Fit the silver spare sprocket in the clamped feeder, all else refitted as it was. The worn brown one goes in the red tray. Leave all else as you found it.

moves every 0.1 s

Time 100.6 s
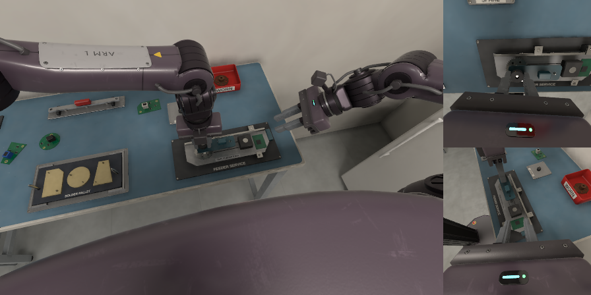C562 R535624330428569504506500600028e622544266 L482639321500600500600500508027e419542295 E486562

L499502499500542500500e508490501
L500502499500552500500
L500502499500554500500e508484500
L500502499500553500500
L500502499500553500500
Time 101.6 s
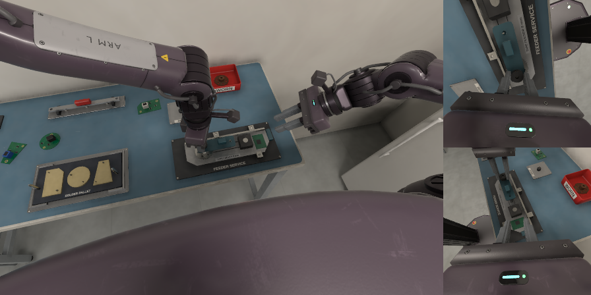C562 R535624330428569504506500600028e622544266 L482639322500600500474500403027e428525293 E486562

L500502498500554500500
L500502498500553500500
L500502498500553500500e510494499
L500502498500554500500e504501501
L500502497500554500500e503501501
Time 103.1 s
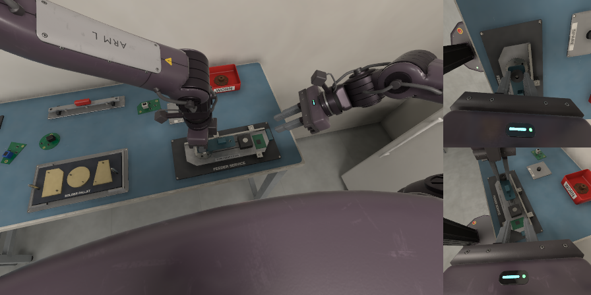C562 R535624330428569504506500600028e622544266 L482639322500600500515500599027e432520292 E486562

L498502498500553500500e504501501
L499502498500554500500
L499502499500553500500
L499502499500552500500
L499502499500546500500
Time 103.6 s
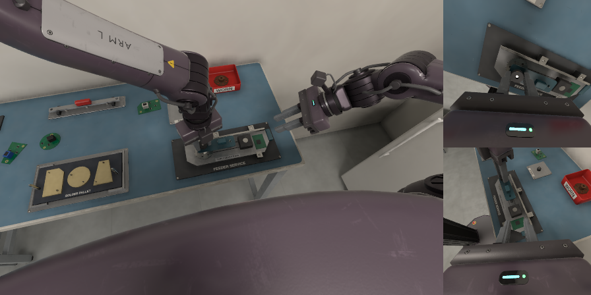C562 R535624330428569504506500600028e622544266 L482639322501600500587500550027e437515291 E486562

L499502499500539500500e519491495
L499502499500534500510e535484489
L499502499500521500500e533486490
L499502499501508501500
hold
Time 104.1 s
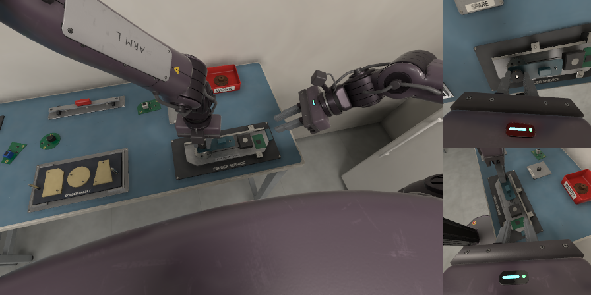C562 R535624330428569504506500600028e621544266 L482639322500600500600500493031e448509286 E486562

hold
L499499499500500500500
hold
hold
hold
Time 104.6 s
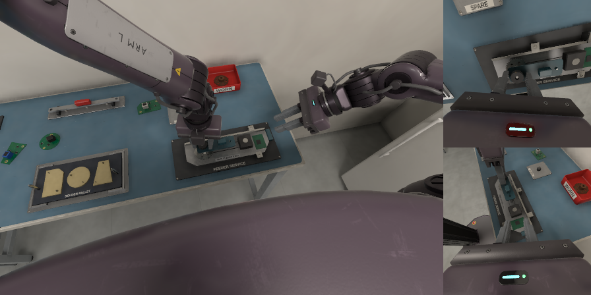C562 R535624330428569504506500600028e622544266 L482640321500600500600500493037e449509286 E486562

L499500499
hold
hold
hold
L500499498500477500500e477513510
L500499498500455500500e464522514
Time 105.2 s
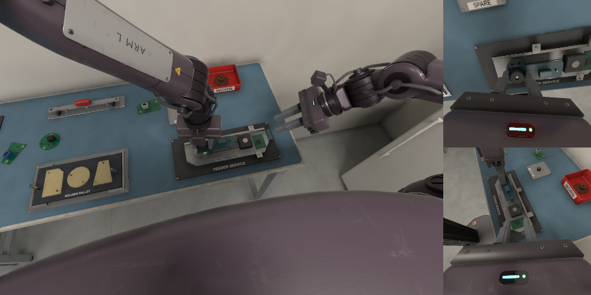C562 R535624330428569504506500600028e621544266 L482640321500600500600500507037e445511288 E486562

L498500500500447500500
L498500500500447500500e474523510
L500499498500447500500
L500499498501448500500
L500499499501448500500
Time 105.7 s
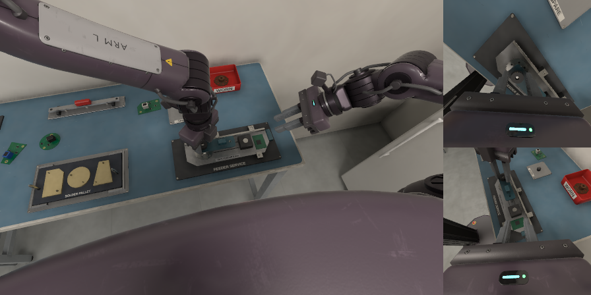C562 R535624330428569504506500600028e622544265 L482640321500600500555500583037e431522292 E486562

L499499499500447500500
L499500498500447500500
R499499499 L499500499500447500500
L499499499500447500500
L499499499500447500500
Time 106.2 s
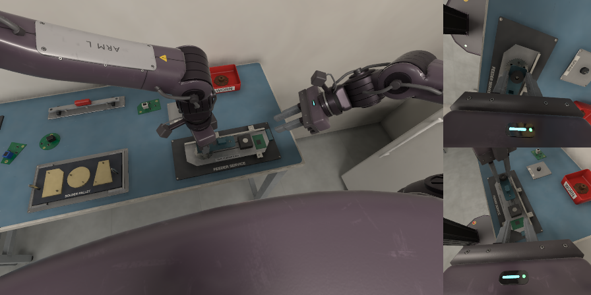C562 R535624330428569504506500600028e622544266 L482639321500600500449500586037e424531294 E486562

L500500498500447500500
L500500498500447500500e497511501
L500499499500447500500
L499498499500447500500
L499499499500447500500e498513501
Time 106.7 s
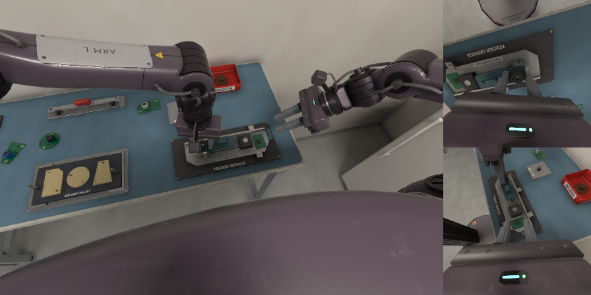C562 R535623330428569504506500600028e622544265 L482639321501600500400501502037e420539294 E486562

L499500499500447501500
L500500498500447500500e503505501
L500499498500447500500e500499500
L499499499500447500500e501497500
L499499499500447500500
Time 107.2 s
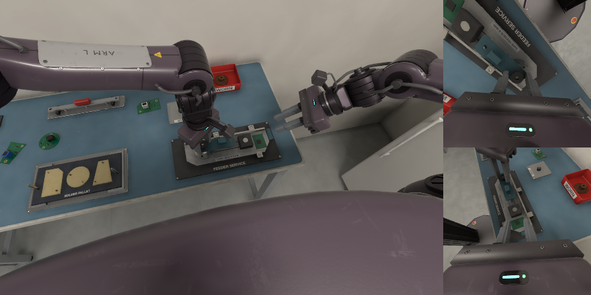C562 R535623330428569504506500600028e622544265 L482639321500600500446500416037e419540294 E486562

L499499499500447500500e502503501
L499500498500447500500e505498501
L499499499500447500500e502499500
L500499498500447500500e501501500
L500498499500447500500e503502501
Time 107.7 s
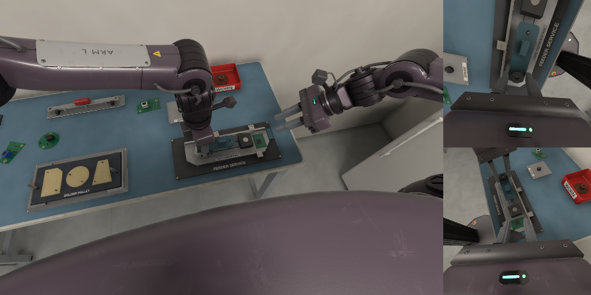C562 R535623329428569504506500600028e622544265 L482638321500600500534500406037e419540294 E486562

L499499499500447500500e503500501
L499500499500447500500
L499500498500447500500e498512500
L499500498500447500500e499509500
L499499499500451500500e501504501
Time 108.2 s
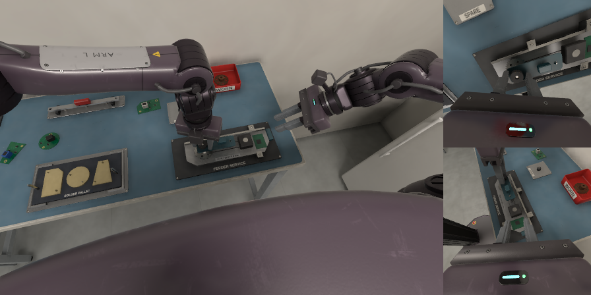C562 R535623330428569504506500600028e622544265 L482638321500600500599500489037e418544294 E486562

Re501501502 L499499499500469500500
Le501502500
hold
L500497499500500500463
hold
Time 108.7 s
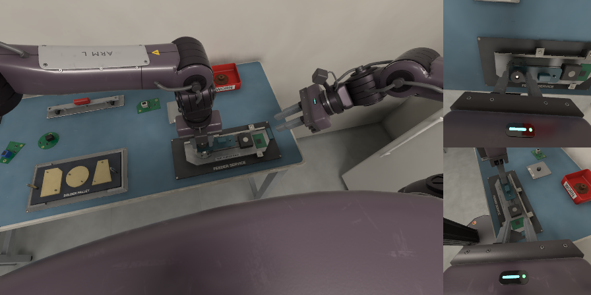C562 R535622330428569504506500600028e622544265 L482638321500600500599500517037e418544294 E486562

hold
hold
hold
hold
L499500499500504500500
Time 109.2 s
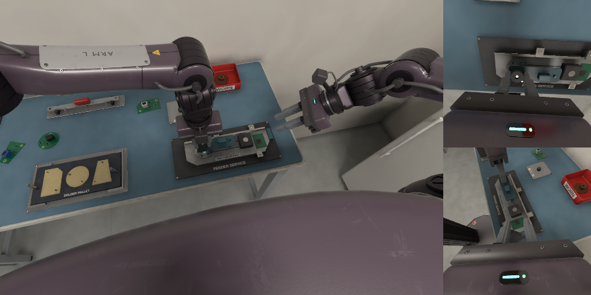C562 R535623330428569504506500600028e622544265 L482638321500600500599500517027e418544295 E486562

L499500499500523500500
L499500499501543500500e505488501
L500500499500551499500
L500500499500553499500
L500500499500553500500e506485500
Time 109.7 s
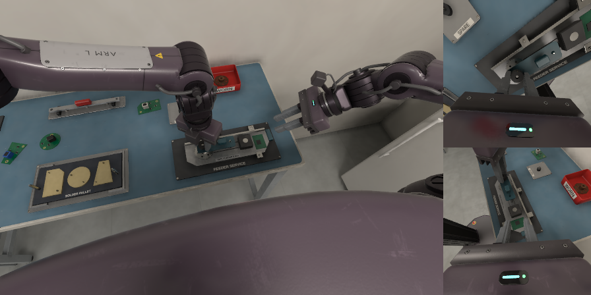C562 R535624330428569504506500600028e622545266 L482639321500600500589500454027e420540295 E486562

L500500499500553500500
L500500499500554500500e510485500
L500500499500553500500
L500500499500553500500e510484499
L500500498500553500500
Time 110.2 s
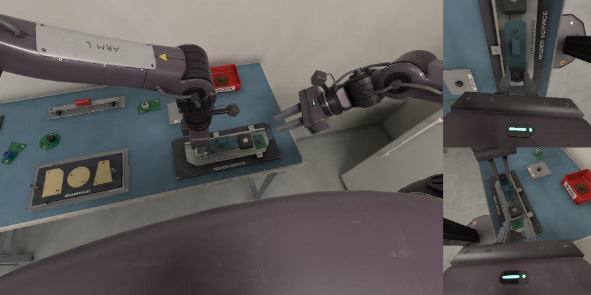C562 R535624330428569504506500600028e622544266 L482639322500600500498500400027e425531294 E486562

L500500498500553500500
L500500498500553500500e514485498
L500500498500553500500
L500500498500553500500
L500500497500554500500
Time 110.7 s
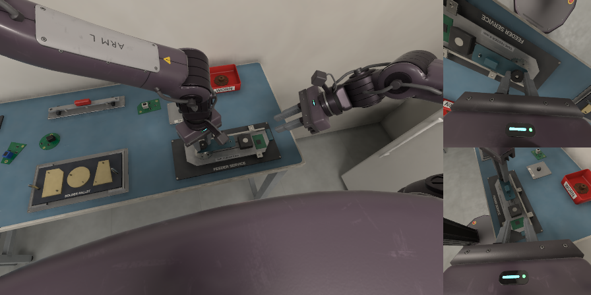C562 R535624330428569504506500600028e622544266 L482639322500600500419500441027e430522292 E486562

L500500497500553500500e510492498
L500500497499553500500e504499500
L499500497499553500500e503501501
L499500497500553500500e503501501
L499500497500553500500e501503501
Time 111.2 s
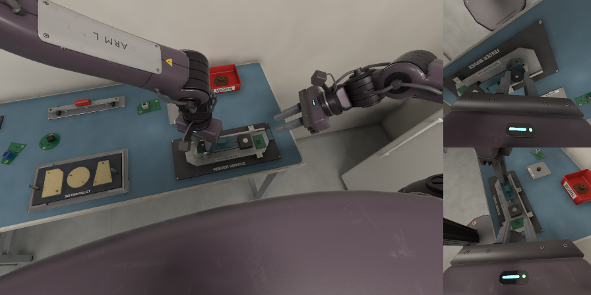C562 R535624329428569504506500600028e622544265 L482639321500600500412500547027e433519292 E486562

L499500497500553500500e499504501
L499500497500553500500e501503501
L499500498500553500500e502502501
L499500498500553500500e502501501
L498500498500553500500e502501501
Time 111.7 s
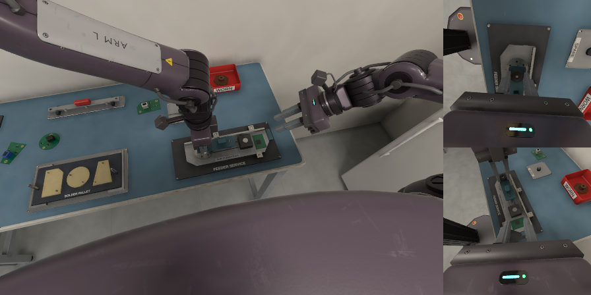C562 R535624329428569504506500600028e622544265 L482639321500600500494500600027e433519292 E486562

L498500498500553500500e501502501
L498500498500553500500e499503501
L498500499500553500500
L499500499500553500500
L499500499501552500500
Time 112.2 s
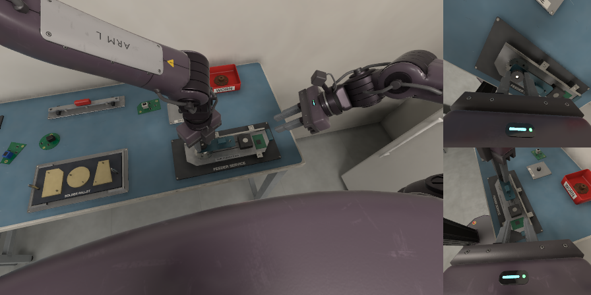C562 R535624330428569504506500600028e622544266 L482639321500600500582500558027e436517291 E486562

L499500499501545500500
L499500499500537500500
L500500499500533500510e533483490
L499500499500522500500e536482488
hold
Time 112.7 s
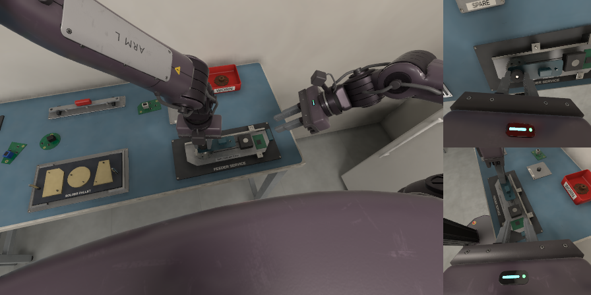C562 R535624330428569504506500600028e622544266 L482639321500600500600500494027e448509287 E486562

hold
hold
hold
hold
hold
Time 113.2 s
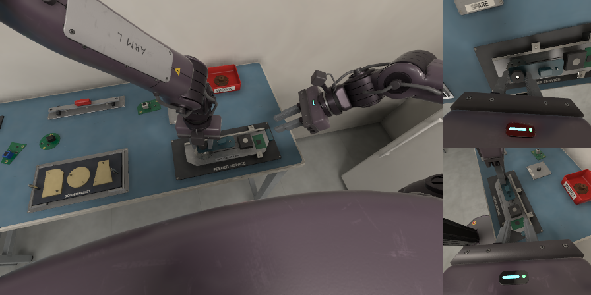C562 R535624330428569504506500600028e622544266 L482640321500600500600500493037e449509286 E486562

L500499499
L500499499500499500500
L500500499500483500500e483510507
L499500499500461500500e468519513
L498499500500450500500
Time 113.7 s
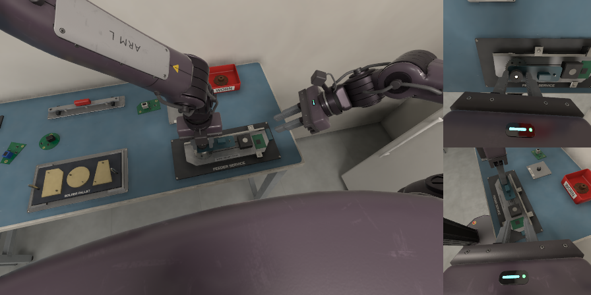C562 R535624330428569504506500600028e621544266 L482639321500600500597500522037e441513289 E486562

L498499499501449500500e473523510
L500499498501449500500
L499499498500448500500
L500499499500448500500
L500500499500448500500
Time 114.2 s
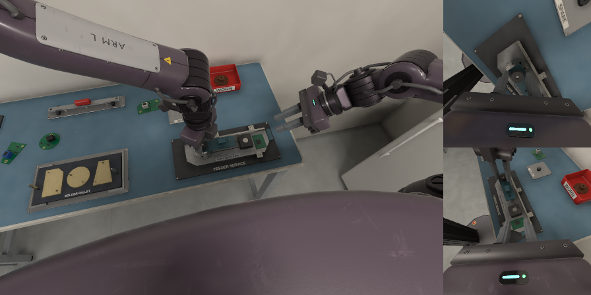C562 R535624330428569504506500600028e622544265 L482639321500600500543500590037e430523293 E486562

L499500499500449500500
L499500498500449500500
L499499499500448500500
L500499499501448500500
L500500499500449500500
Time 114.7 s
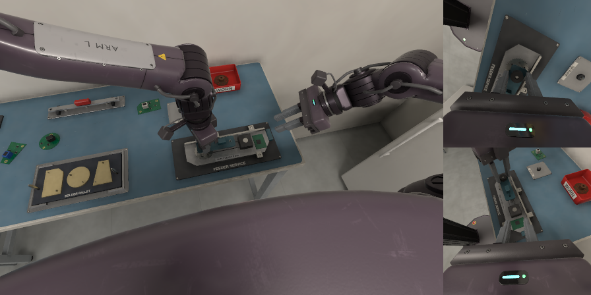C562 R535624330428569504506500600028e622544265 L482639321500600500440500580037e423532294 E486562

L499500498500448500500e497515502
L499499499500448501500e498507501
L500499499500448500500
L500500499500449500500
L499500498500449500500
